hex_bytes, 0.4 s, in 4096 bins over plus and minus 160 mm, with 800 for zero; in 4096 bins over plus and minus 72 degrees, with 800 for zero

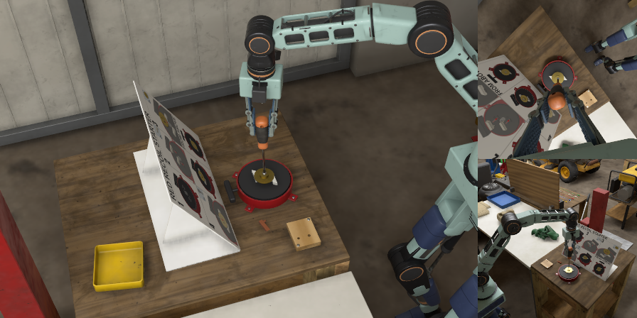R 13 1199 1176, 0 100 0, 99 0 -14, 32. Base. Camera 1434, -3 75 67, 100 4 0

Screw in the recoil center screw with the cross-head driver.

8237F982F7FD7FABE8D5D800800800
